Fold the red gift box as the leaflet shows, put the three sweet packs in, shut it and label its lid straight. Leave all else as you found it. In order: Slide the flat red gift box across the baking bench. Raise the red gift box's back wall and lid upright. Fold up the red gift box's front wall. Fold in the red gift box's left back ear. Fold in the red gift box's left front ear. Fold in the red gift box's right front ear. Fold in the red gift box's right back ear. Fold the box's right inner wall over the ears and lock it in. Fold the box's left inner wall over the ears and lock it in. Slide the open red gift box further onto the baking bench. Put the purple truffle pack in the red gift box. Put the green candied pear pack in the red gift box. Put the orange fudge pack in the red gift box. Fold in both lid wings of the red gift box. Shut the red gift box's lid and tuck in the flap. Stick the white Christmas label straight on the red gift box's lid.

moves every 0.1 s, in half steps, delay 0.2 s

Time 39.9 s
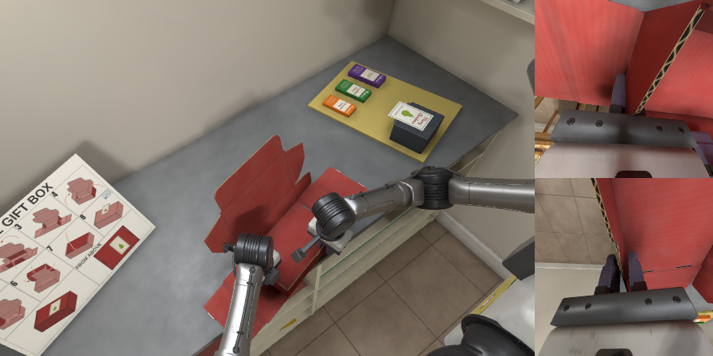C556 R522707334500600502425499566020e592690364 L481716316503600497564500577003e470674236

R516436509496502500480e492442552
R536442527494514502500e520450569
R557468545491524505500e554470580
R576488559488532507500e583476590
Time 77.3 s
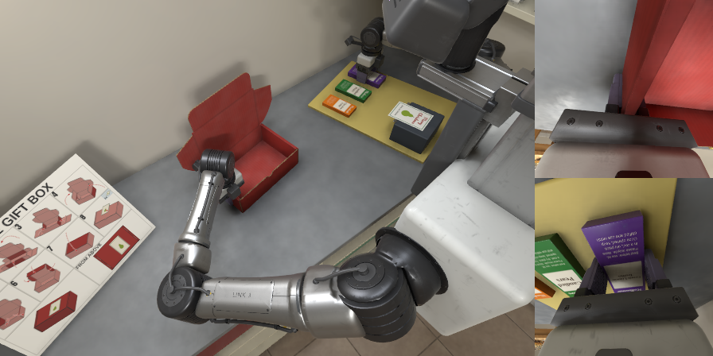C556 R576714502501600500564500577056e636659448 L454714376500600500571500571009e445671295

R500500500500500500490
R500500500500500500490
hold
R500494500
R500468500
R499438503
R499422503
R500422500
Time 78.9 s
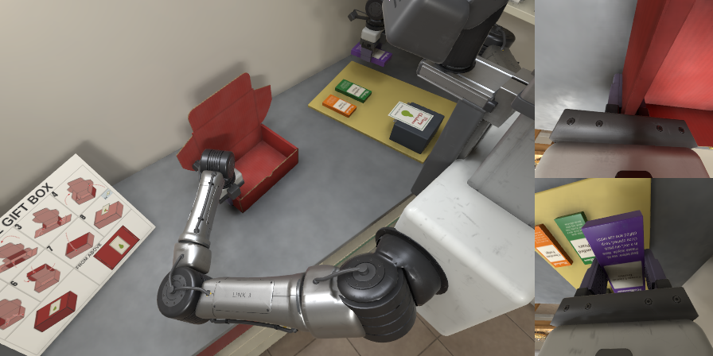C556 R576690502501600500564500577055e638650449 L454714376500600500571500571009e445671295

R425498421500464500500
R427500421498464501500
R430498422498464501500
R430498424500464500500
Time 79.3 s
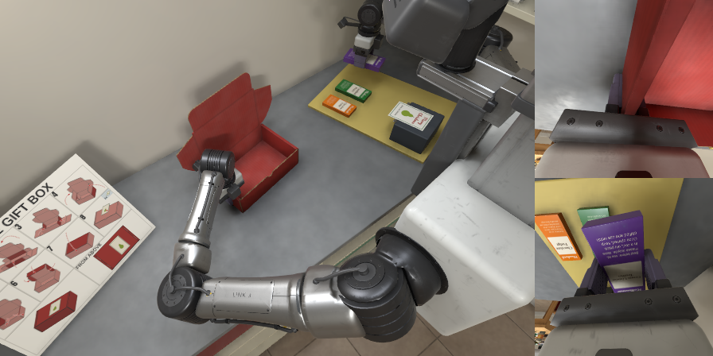C556 R565690491500600500548499588055e634651450 L454714376500600500571500571009e445671295

R429498424500464500500
R426498423500464500500e454502502
R429496424498464501500
R429496424498464501500
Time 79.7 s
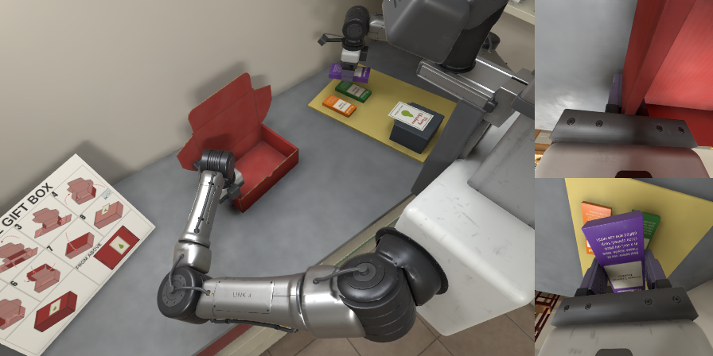C556 R550690475500600500524499597055e626653450 L454714376500600500571500571009e445671295

R430498422500464500500
R428498422500464500500
R429498424500464500500
R427498425500464500500
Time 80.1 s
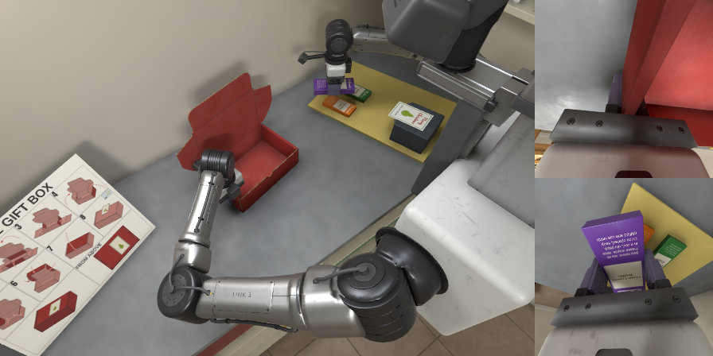C556 R535689459500600500498500600055e614654450 L454714376500600500571500571009e445671295

R427498425500464500500
R425498426498464501500e423496484
R424498430498466501500e422494480
R423500431500466500500e418494475
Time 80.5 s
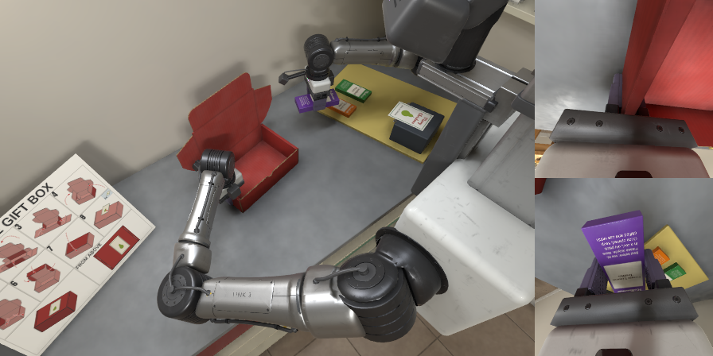C556 R522689445500600500475500597055e602655448 L455714376500600500571500571009e445671295

R422500429501468502500
R422502429501470502500
R423504431500474500500
R423506431500476500500
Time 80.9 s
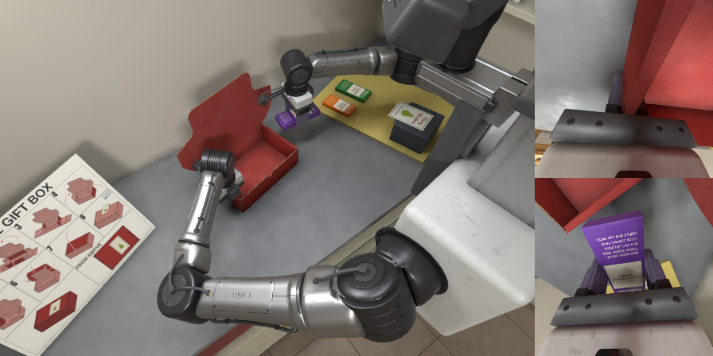C556 R506689431500600500453500588055e586654443 L454714376500600500571500571009e445671295

R422508429500480500500
R424512430501484502500
R433520436501486502500
R441530445501488502500
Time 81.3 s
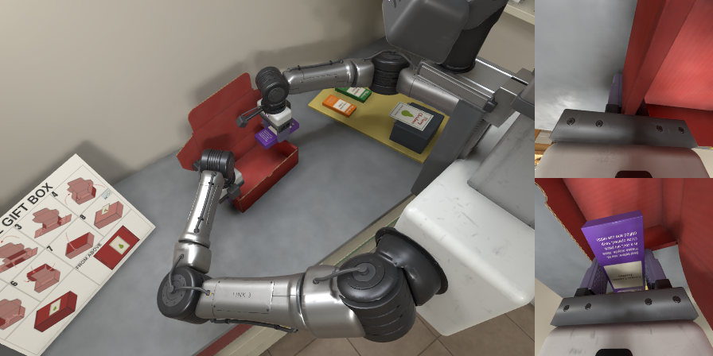C556 R487690414501600500437501578055e564654431 L454714376500600500571500571009e445671295

R457552461500490500500
R474570476
R490586491e495536481
R499586498e501536487
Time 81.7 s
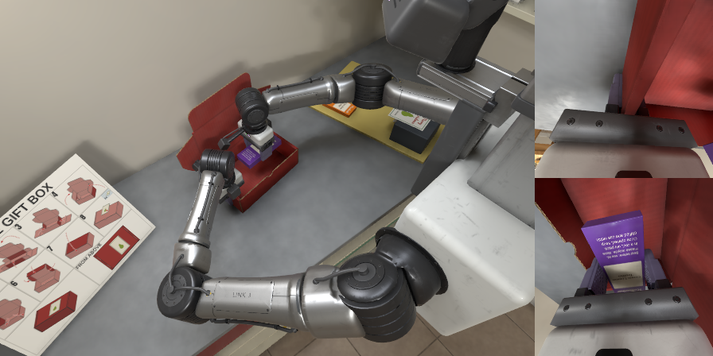C556 R477697405500600500431500572055e556656424 L454714376500600500571500571009e445671295

R501572502e505532490
R500548500
R500522500
R500508500
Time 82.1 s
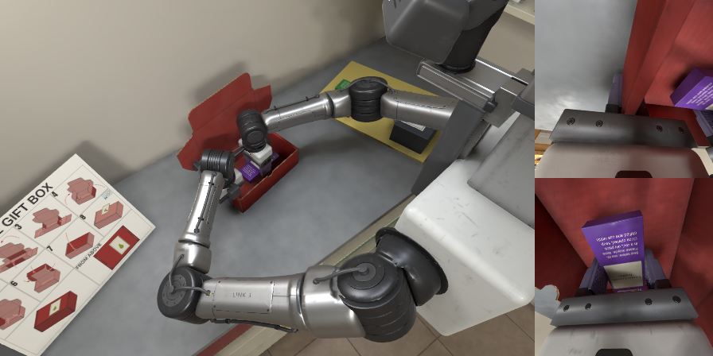C556 R476714404500600500431500572055e556663420 L455714376500600500571500571009e445672295

hold
hold
R500500500
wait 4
R500500500
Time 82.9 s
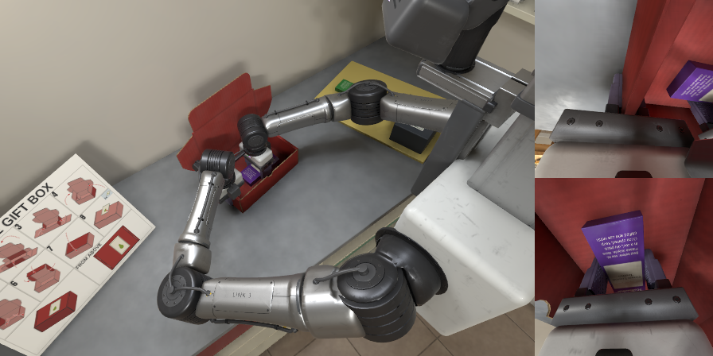C556 R476716404500600500431500572055e556665419 L454714376500600500571500571009e445672295

hold
hold
hold
hold
R500500500500500500515
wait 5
R500490500
R500454500
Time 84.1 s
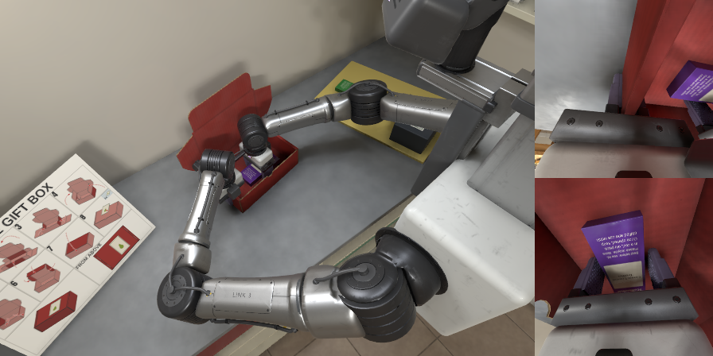C556 R476716404500600500431500572070e556665419 L454714376500600500571500571009e445672295

R501418502
R507404506 L498500501500502500500
R516410513500504500500
R531430527500510500500
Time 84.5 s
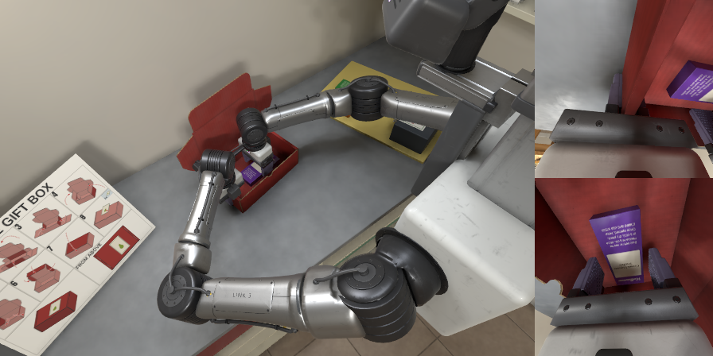C556 R476708403500600500431500572070e556661421 L454714376500600500571500571009e445672295

R547448540499514498503
R564468555499518498500e558488553 L502498499500500500500
R573482564500522500505e573494558
R579490568500526500500
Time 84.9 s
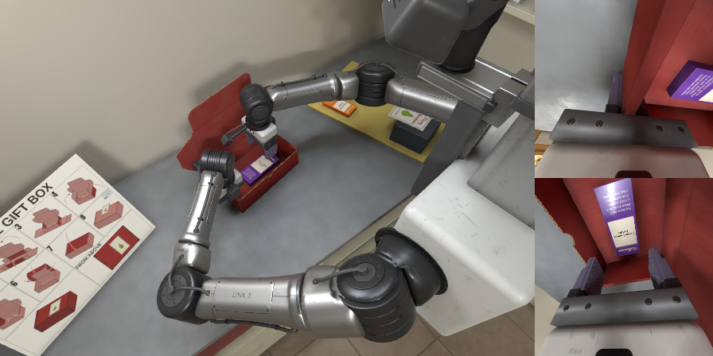C556 R482692408500600500435500576070e561655428 L454714376500600500571500570009e445672295

R577494567499528498500 L501500502
R574496566499530498500
R572498567500532500500
R572500567500534500500
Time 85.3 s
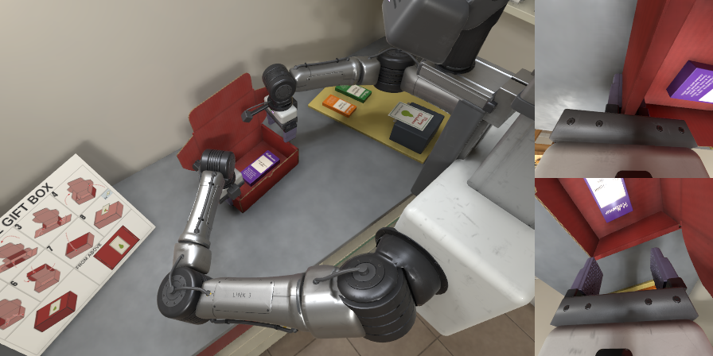C556 R498689422500600500449500586075e577654439 L454714376500600500571500570009e445672295

R570502566500536500500
R567502564499538498500
R565504563499538498500
R565504563500538500500e568496517
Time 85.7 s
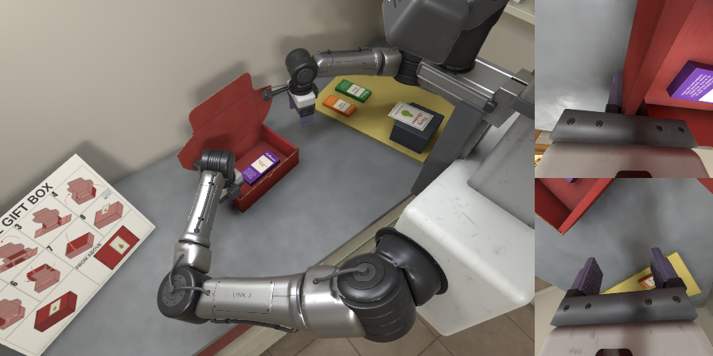C556 R513689435500600500472500596075e593656446 L454714376500600500571500570009e445672295

R567504564500538500500e568494515
R567502564500538500500e569492512
R567504564500538500500e565498508
R566504563500538500500
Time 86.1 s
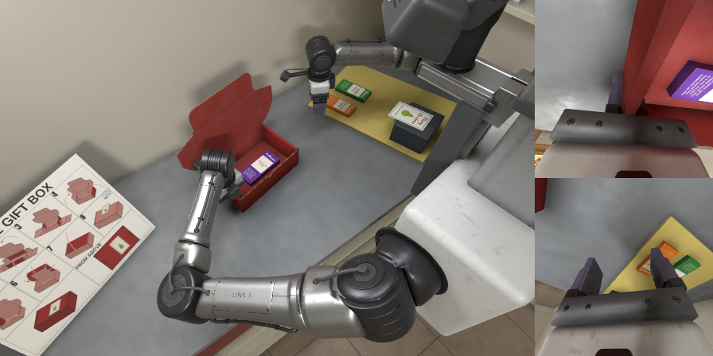C556 R526690448500600500499500600075e607656449 L454714376500600500571500570009e445672295

R567504564500538500500
R565502565500538500500
R567504564500538500500
R566504563500538500500
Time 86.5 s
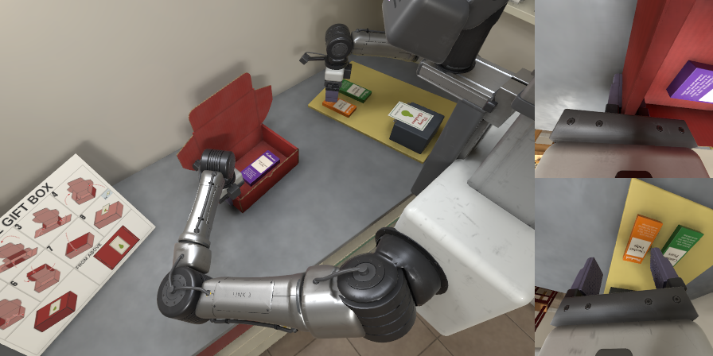C556 R542691463500600500530500596075e624655450 L454714376500600500571500570009e445671295

R567504564502538499500
R565502565502538499500
R561502558500534500500
R537502535500522500500
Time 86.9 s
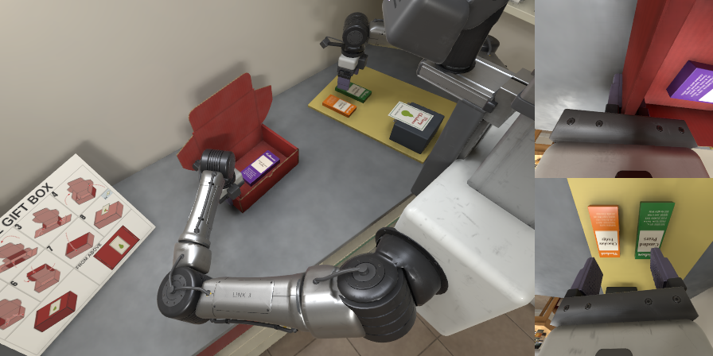C556 R556691476500600500554500584075e634654449 L454714376500600500571500570009e445671295

hold
hold
hold
hold
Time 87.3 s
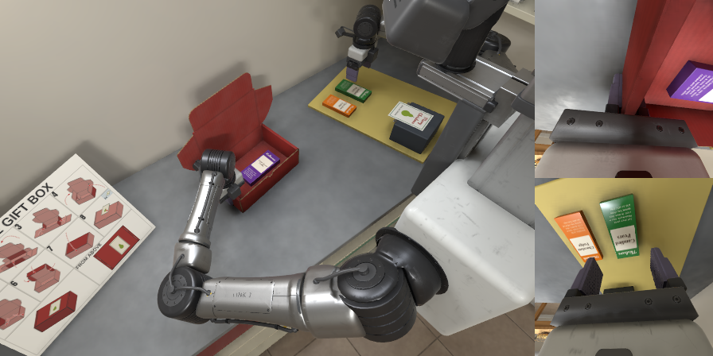C556 R563692483500600500565500576075e637654449 L454714376500600500571500570009e445671295

hold
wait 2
R495534504500498500500e496506500
R492568507
R493582505
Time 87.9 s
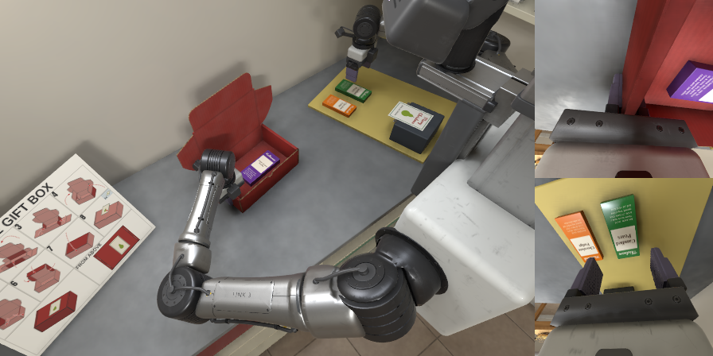C556 R562692483500600500565500576075e637654449 L454714376500600500571500570009e445671295

R496574501500498500495
R499566503
R501558502
R500536500
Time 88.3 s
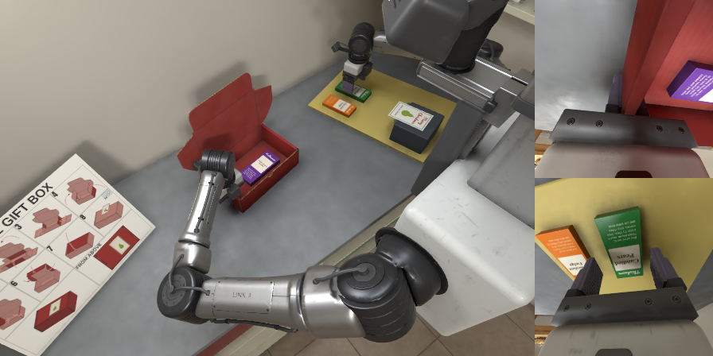C556 R561710484500600500564500577070e634660448 L454714376500600500571500570009e445671295

hold
hold
R500498500500500500460
R500500500500500500460
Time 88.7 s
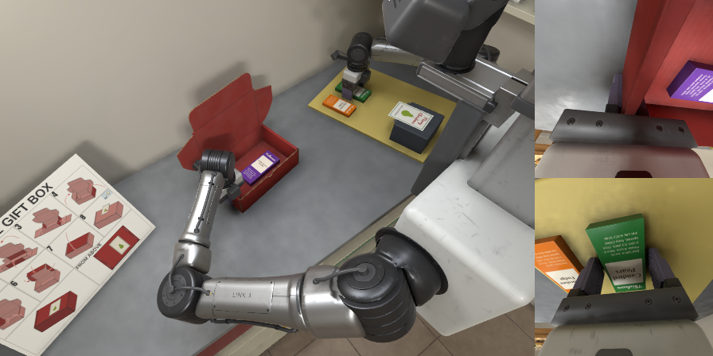C556 R561714484500600500564500577070e634662447 L454714376500600500571500570009e445671295

R500500500500500500460
R500500500500500500490
R500500500500500500490
R500500500500500500490
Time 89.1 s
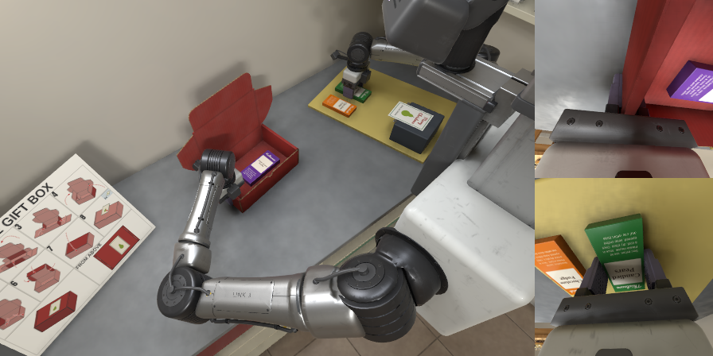C556 R561714484500600500564500577055e634662447 L454714376500600500571500570009e445671295

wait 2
R500494500
R500468500
R500440500
R499422503
R498422501
R500422500e501466508
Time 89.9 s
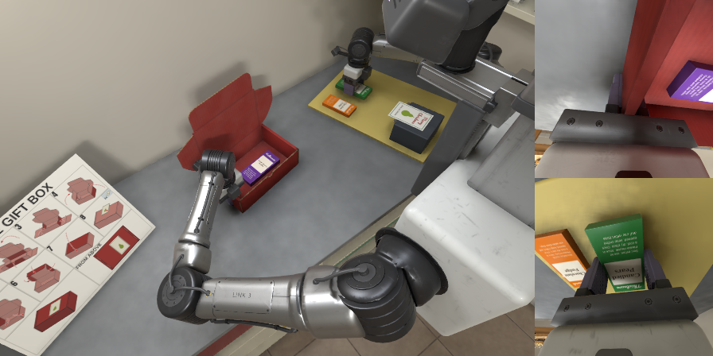C556 R561708484500600500564500577055e635660448 L454714376500600500571500570009e445671295

R500428500e501466508
R501454502
R500482500
R499498498
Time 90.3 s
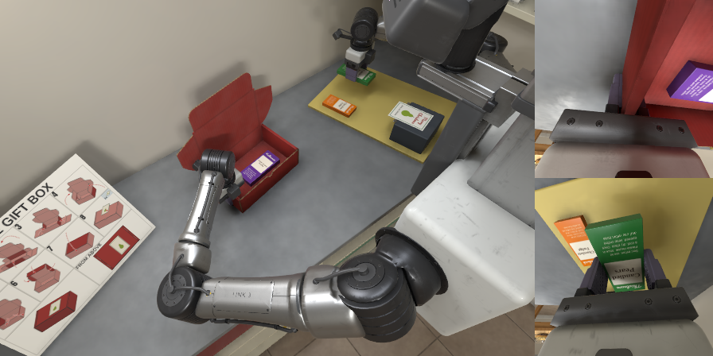C556 R561692484500600501564500577055e635653449 L454714376500600500571500570009e445671295

hold
hold
hold
R473500474500484500500
R446498448500468500500
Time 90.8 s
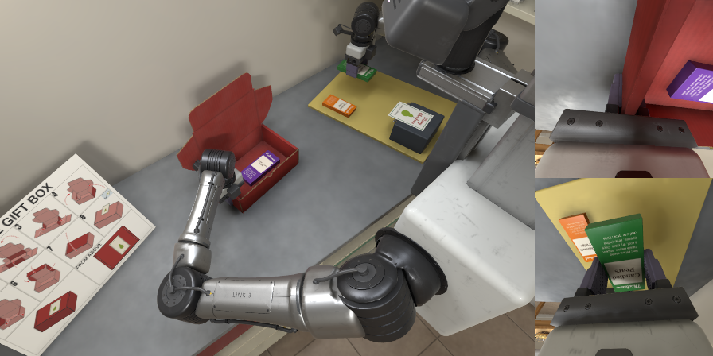C556 R561690484500600500564500577055e635652450 L454714376500600500571500570009e445672295

R430498433500462500500
R430498433500462500500
R432498434500460500500
R432498434500460500500
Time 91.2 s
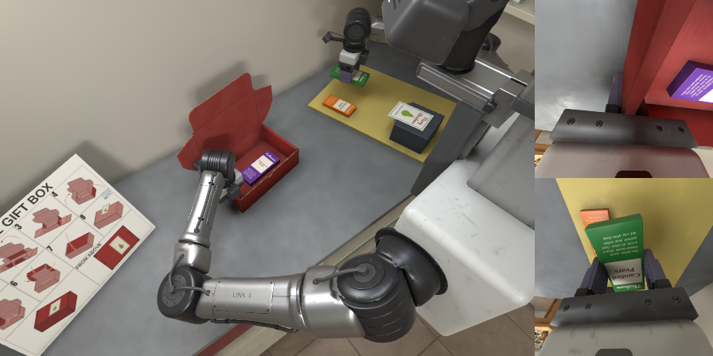C556 R552690475500600500549500587055e630654450 L454714376500600500571500570009e445672295

R432498434498462501500e444498500
R432498434498462501500
R433496436500462500500
R432498434500462500500
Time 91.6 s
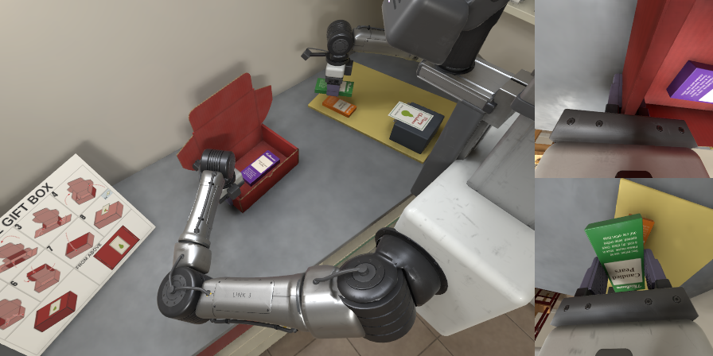C556 R538690461500600500523500597055e618655450 L454714376500600500571500570009e445672295

R432498434500462500500
R432498434500460500500
R432498434500460500500
R432498434500462500500
